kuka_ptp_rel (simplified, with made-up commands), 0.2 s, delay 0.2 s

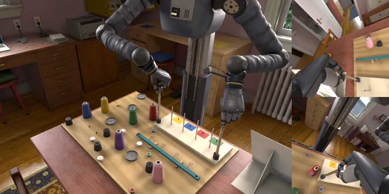R joints 57 15 -86 95 94 -82 -82, 314 32 223, 0 -1 -100, -93 37 0, 0, tips 14 38 124, 16 58 126, 7 44 63, -10 41 57, -21 41 52. L joints -29 34 10 133 11 -74 41, 353 367 222, -1 0 -100, -91 -41 1, 0, tips 15 -35 124, 16 -56 125, 6 -45 63, -10 -41 56, -22 -41 51. Torso joints 873. Base. Camera 1048 582 746, -65 -56 -52, -65 76 -1

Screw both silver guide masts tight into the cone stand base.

R: PTP_REL {A1 -3.72, A2 4.82, A3 1.27, A4 7.28, A5 -12.27, A6 8.03, A7 21.73}
R: GRIP(0.1)
L: PTP_REL {A1 -7.14, A2 14.62, A3 1.93, A4 -5.58, A5 22.50, A6 14.26, A7 -21.54}
L: GRIP(0.0)
